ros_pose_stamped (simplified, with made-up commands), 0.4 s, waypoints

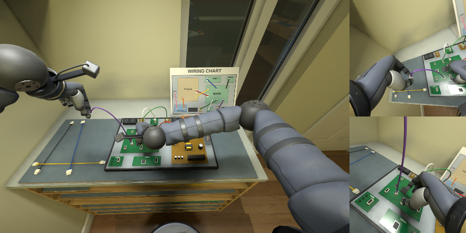R 494 121 121, 9 35 -93, 98 12 13, 14, tips 15 27 124, 15 67 125, 7 44 74, -10 40 66, -21 39 60. L 472 240 328, -1 0 -100, -97 -25 1, 2, tips 15 -34 125, 16 -58 127, 6 -45 63, -10 -43 56, -22 -41 51. Base. Camera 130 -9 625, 70 -8 -71, -11 -99 0
right_pose: {position: {x: 0.4944, y: 0.1207, z: 0.1214}, orientation: {x: -0.644, y: -0.742, z: -0.165, w: 0.085}}
right_gripper: {position: 0.0138}
right_thumb: {thumb_x: 0.0149, thumb_y: 0.0267, thumb_z: 0.1241}
right_index: {index_x: 0.0152, index_y: 0.0671, index_z: 0.1254}
right_middle: {middle_x: 0.0066, middle_y: 0.0438, middle_z: 0.0744}
right_ring: {ring_x: -0.0098, ring_y: 0.0403, ring_z: 0.0663}
right_little: {little_x: -0.0214, little_y: 0.0388, little_z: 0.0598}
left_pose: {position: {x: 0.4718, y: 0.2395, z: 0.3279}, orientation: {x: 0.791, y: -0.611, z: -0.003, w: 0.001}}
left_gripper: {position: 0.0016}
left_thumb: {thumb_x: 0.0150, thumb_y: -0.0345, thumb_z: 0.1246}
left_index: {index_x: 0.0164, index_y: -0.0576, index_z: 0.1266}
left_middle: {middle_x: 0.0061, middle_y: -0.0447, middle_z: 0.0628}
left_ring: {ring_x: -0.0100, ring_y: -0.0434, ring_z: 0.0558}
left_little: {little_x: -0.0217, little_y: -0.0414, little_z: 0.0512}
base: {forward: 0.0000, left: 0.0000, turn_left: 0.000}

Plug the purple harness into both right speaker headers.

right_pose: {position: {x: 0.4910, y: 0.1344, z: 0.1140}, orientation: {x: -0.646, y: -0.745, z: -0.139, w: 0.094}}
right_gripper: {position: 0.0137}
right_thumb: {thumb_x: 0.0149, thumb_y: 0.0268, thumb_z: 0.1241}
right_index: {index_x: 0.0151, index_y: 0.0672, index_z: 0.1254}
right_middle: {middle_x: 0.0065, middle_y: 0.0438, middle_z: 0.0745}
right_little: {little_x: -0.0212, little_y: 0.0388, little_z: 0.0598}
left_pose: {position: {x: 0.4722, y: 0.2392, z: 0.3286}, orientation: {x: 0.791, y: -0.612, z: -0.002, w: 0.003}}
left_gripper: {position: 0.0000}
left_thumb: {thumb_x: 0.0180, thumb_y: -0.0445, thumb_z: 0.1216}
left_index: {index_x: 0.0170, index_y: -0.0463, index_z: 0.1225}
left_middle: {middle_x: 0.0060, middle_y: -0.0436, middle_z: 0.0641}
left_ring: {ring_x: -0.0104, ring_y: -0.0430, ring_z: 0.0556}
left_little: {little_x: -0.0210, little_y: -0.0406, little_z: 0.0519}
